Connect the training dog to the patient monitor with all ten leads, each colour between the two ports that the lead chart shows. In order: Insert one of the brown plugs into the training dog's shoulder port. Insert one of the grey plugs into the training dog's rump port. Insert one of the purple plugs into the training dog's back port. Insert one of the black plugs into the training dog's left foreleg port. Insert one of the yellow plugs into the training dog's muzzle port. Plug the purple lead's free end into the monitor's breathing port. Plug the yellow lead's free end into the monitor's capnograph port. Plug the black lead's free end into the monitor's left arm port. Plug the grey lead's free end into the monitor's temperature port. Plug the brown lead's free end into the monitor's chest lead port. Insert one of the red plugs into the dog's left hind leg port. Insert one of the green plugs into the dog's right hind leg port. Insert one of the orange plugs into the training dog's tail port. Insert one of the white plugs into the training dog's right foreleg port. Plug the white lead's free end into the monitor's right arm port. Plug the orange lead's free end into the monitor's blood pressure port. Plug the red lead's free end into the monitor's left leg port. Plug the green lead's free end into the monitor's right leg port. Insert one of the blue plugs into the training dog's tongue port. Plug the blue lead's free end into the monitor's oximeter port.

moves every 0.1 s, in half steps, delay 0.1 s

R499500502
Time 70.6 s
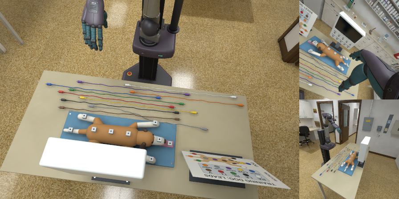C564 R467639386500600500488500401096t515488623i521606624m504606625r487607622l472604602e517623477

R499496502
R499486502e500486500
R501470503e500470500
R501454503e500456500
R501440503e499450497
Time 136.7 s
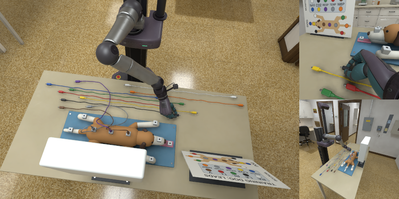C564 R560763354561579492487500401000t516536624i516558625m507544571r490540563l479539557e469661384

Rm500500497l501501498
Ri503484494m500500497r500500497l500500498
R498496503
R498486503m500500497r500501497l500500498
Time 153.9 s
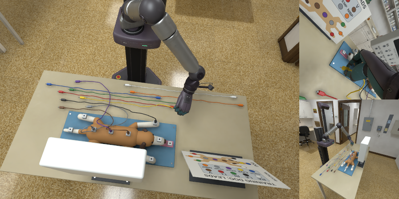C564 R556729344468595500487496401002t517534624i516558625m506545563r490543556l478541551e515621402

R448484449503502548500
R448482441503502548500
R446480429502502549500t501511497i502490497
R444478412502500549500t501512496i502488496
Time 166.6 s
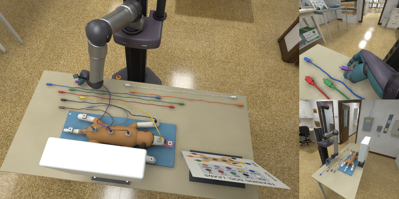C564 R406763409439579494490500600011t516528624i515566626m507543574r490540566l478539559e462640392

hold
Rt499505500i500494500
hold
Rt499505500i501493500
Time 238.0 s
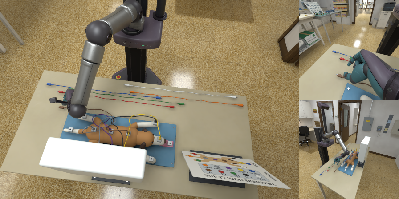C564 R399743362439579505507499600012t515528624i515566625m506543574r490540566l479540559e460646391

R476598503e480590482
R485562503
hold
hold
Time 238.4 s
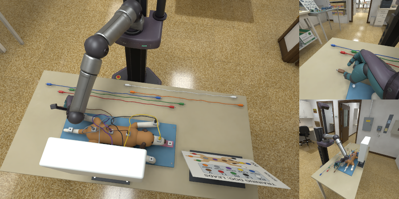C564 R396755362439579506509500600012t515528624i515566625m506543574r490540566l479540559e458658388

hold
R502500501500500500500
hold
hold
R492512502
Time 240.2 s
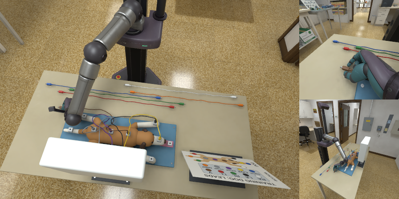C564 R390763362439579505509500600007t516531624i515563625m506543574r490540566l479540559e454667389

Ri500495500
Rt499503500i500495500
Rt499504500i501494500
Rt499504500
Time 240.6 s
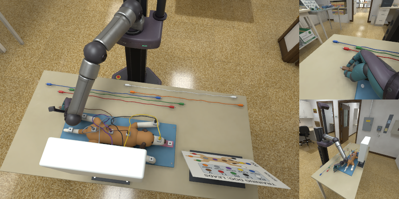C564 R390763362439579506509500600003t516533624i516559626m506543574r490540566l479540559e454667389

Rt500504499i501495498
Rt500510496i502489495m500500498r500501498l500500498
Rt501516494i503483493m500500497r500500497
Rt500516494m500500497l501500497
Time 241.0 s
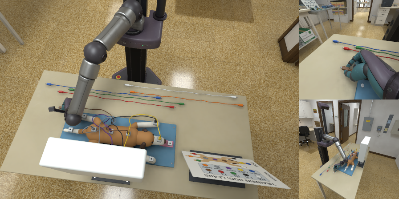C564 R390763362439579505509500600001t517534624i517557625m506543572r490540564l478540558e454667389

Rm500500497r500500497
Rm500500497r500500497l501501498
Rm500500497l500500498
Rm500500497r500500497l500500498
R500500504
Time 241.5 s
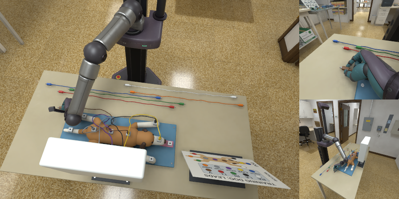C564 R390764362439579505509500600001t517535624i517557625m506544568r490540560l479540554e454667389

R500490504m500500497r500501497l500501498
R500476504
R501456503t501513496i501486495m500500497r500501498l500501498
R503434499500498500500t501507498i500491497m500501498r500501498
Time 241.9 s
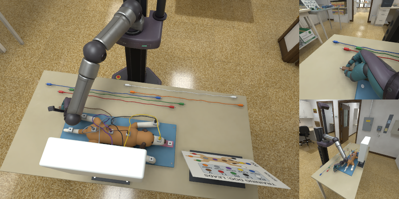C564 R390761362439579505509500600001t515535624i517558626m507544565r490541557l478541552e454664389

R504408493500492500500t501506499i500493498l500501499
R505386487500484500500r500502499e527402513
R508370477500472500500e537388516
R509364471500462500500t502507498e544382524
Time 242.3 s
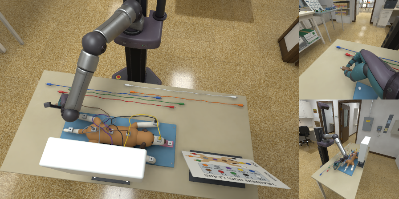C564 R390744360439579500501500600002t515534624i516558626m507545563r490542556l478542551e458649391

R510362465500456500500
R511362463503452499500
R511362463503452499500
R512364461503452499500
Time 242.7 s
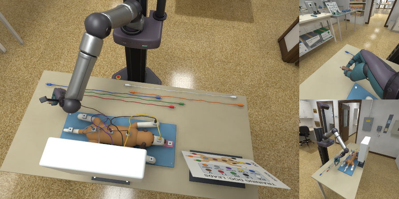C564 R392721353441579485474499597002t517534624i516558626m507545563r490543556l478542551e464630397

R512368458500452500500
R513376459500450500500
R523402458500450500500
R533432457500450500500
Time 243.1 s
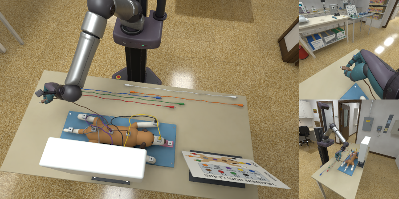C564 R394701345448580469448499586002t517534624i516558626m507545563r490543556l478542551e468615407

R545464452501450498500e527462529
R550482450500450500500
R555492450500450500500
R556496449500450500500
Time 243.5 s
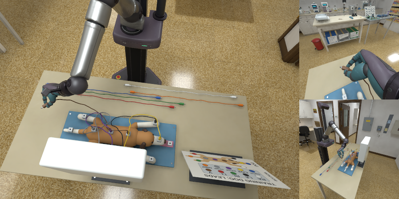C564 R403696336459580456426499567002t517534624i516558626m507545563r490543556l478542551e473610411

R556498449501452498500
R559498448501452498500
R568494444501452498500
R580488442500454500500
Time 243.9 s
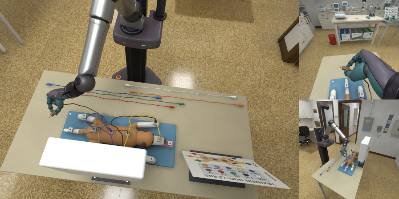C564 R413696327473581447411499545002t517534624i516558626m507545563r490543556l478542551e474607414

R597480440500462500500
R611472440500470500500
R620468441499478497500
R618474440499482497500
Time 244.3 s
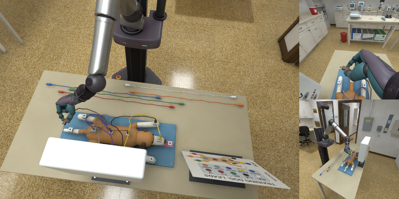C564 R433692315485581443403500525002t517534624i516558626m507545563r490543556l478542551e478606415

R600504434499484497500
R575538430500488500500
R542556427
R516554434e509560439
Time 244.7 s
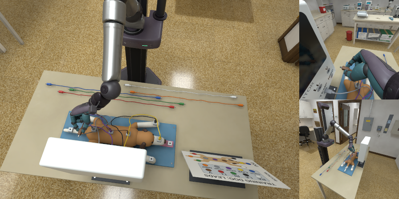C564 R445696305489581443402500519002t517534624i516558626m507545563r490543556l478542551e481611407

R501536457
Rt500508498i501491497
Rt500507498i501492497
hold
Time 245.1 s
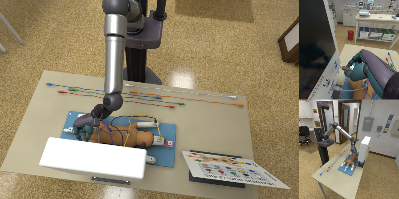C564 R445701299489581442402500519002t516534624i516558626m507545563r490543556l478542551e482616402

Rr500500501
hold
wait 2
R498494492
R496492482
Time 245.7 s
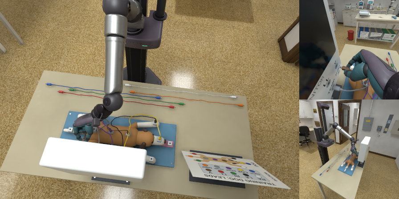C564 R445701299489581442402500519002t516534624i516558625m507545563r490543557l478542551e482617402

R496492479
R496496482
R498496487
R499498490
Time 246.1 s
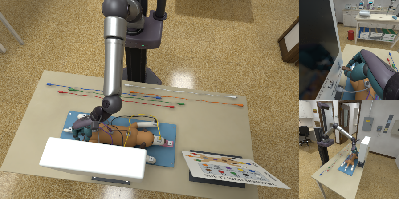C564 R445700295489581442402500519002t516534624i516558625m507545563r490543557l478542551e481619400

R498498492
Rt501509497i501491497
R499500497t502511497i502490497r499500499
Rt503512496i502488496
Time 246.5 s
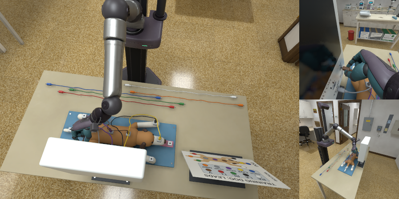C564 R445700294489581442402500519002t514534624i516558625m507545563r490543557l478542551e481620400

Rt504514495i503486495
Rt504515495i503484494
Rt505524490i505475488
Rt506532485i506467482
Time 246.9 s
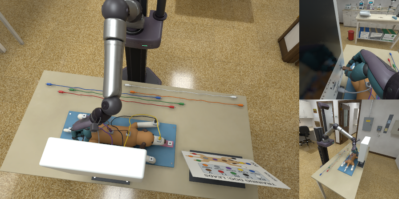C564 R445700294489581442402500519001t515536624i517558626m507545563r489543556l478542551e481620400

R502498497t506532484
R504498493t506533484i507467482
R507500488
R511502483
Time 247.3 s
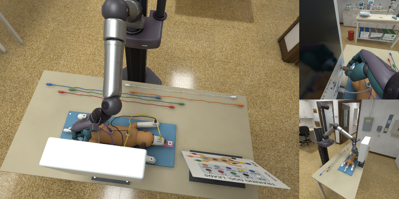C564 R445700294488581442402500519000t515536623i516558625m507545563r489543556l478542551e481620399

R512502482
R512502482
R508502482
R505502482
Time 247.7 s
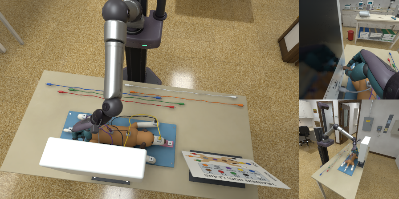C564 R445700293488581443402499520000t514537623i516559626m507545563r489543556l478542551e481622398

R500502484t505531484i507465480m500501499
R498502487
R499500490
hold
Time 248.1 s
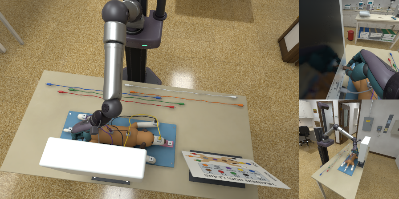C564 R445700292488581443402500520000t512538623i516559626m507546563r489543556l478542551e481622398

hold
R500500496
R500500500
R498500503
R499498506
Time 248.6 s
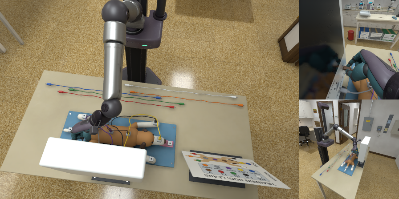C564 R445700292488581443402500520000t513538623i516558626m507546562r489543556l478542551e481622398

R499498506
hold
hold
Rt505525488i505472486r500501499l500500499
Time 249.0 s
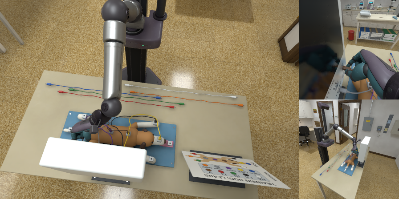C564 R444700292489581442402500519000t514537623i516558626m507546562r489543556l478542551e481621399

Rt504517493i503479491m500500499
Rt504514495i503483494
Ri503483494
Rt503515495
R498498503
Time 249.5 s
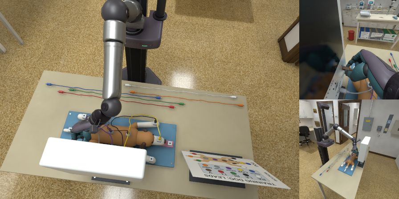C564 R444700293489581442402500519001t515535624i517558626m507546562r490543555l478542550e481621399

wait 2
Rt502512496i501488495m500500501
Rt501504499i500496499m500500501
Rt500499500i500501500m500500499
Rt500497500i500503500m500500499
Rt500495500i500505500
Rt500493500i499508499m500498504r500498504l501498504
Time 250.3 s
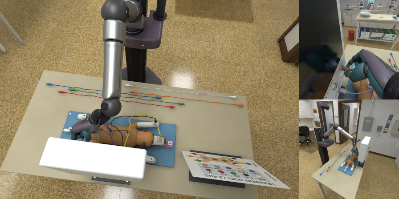C564 R444700293489581442402500519006t515532624i517561626m507546561r490543555l478542550e481621399

R501498503t500496500i498505499m500498508l501499503
Rm500500508r500498507l501498506
R500494504i499500500m500501507l500499503
R500482512m499500505r500500502l501498503
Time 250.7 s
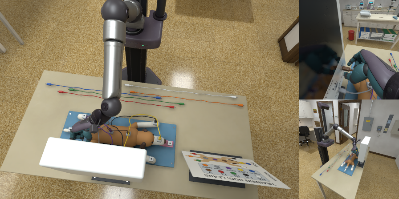C564 R444700293489581442402500519012t515528624i515566625m507544570r490541562l478539556e481620399

R501464519r500500502l501499503
R502452526r500500502
R504444534m500500502
R511438554500496500500r500500502
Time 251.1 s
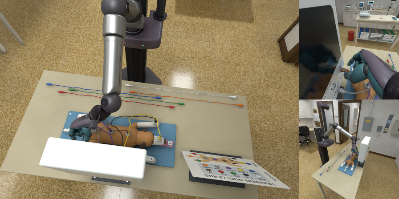C564 R445693296489581442402500519012t515528624i515566625m506543573r490541564l479538559e481615403

R524436573500490500500l500501501
R547464583500478500500
R572502585500466500500
R589536579500456500500e527450567
